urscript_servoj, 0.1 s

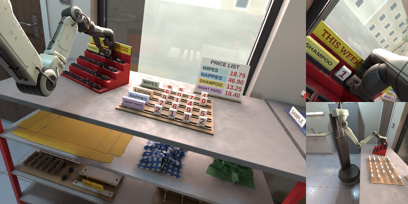R joints -51 24 106 -31 -79 19, 577 439 1010, 39 1 -92, 86 34 37, 7, tips 19 38 149, 21 73 150, 8 53 78, -13 50 69. Torso joints 624. Base. Camera 173 -541 1269, 55 70 -46, 82 -56 14
servoj([-0.8862, 0.4264, 1.8583, -0.5439, -1.3839, 0.3275])
rq_move(241)
set_thumb([0.019, 0.038, 0.149])
set_index([0.021, 0.073, 0.150])
set_middle([0.008, 0.053, 0.078])
set_ring([-0.013, 0.050, 0.069])
set_torso([0.624])
set_base([0.000, 0.000, 0.0000])

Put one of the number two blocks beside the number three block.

servoj([-0.8863, 0.4276, 1.8594, -0.5437, -1.3855, 0.3264])
rq_move(238)
set_thumb([0.019, 0.037, 0.149])
set_index([0.021, 0.075, 0.150])
set_middle([0.008, 0.052, 0.082])
set_ring([-0.013, 0.049, 0.076])
set_base([0.000, 0.000, 0.0003])
